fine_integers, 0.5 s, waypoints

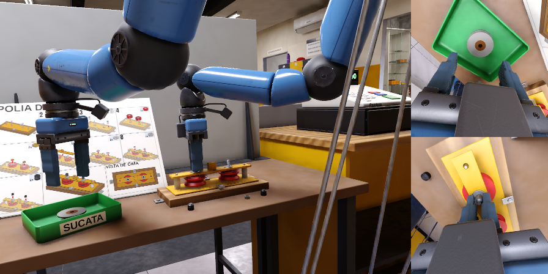R 489 -87 80, -1 0 -100, 83 -55 -1, 12. L 577 205 105, 0 0 -100, 37 -93 0, 70. Base. Camera -65 460 245, 68 -72 -12, -73 -68 -5
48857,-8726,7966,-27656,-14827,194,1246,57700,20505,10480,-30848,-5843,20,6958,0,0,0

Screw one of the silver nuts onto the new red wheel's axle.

49656,-8509,7900,-31290,2807,-60,40,57903,20543,10325,-30848,-5843,61,6958,40,38,10
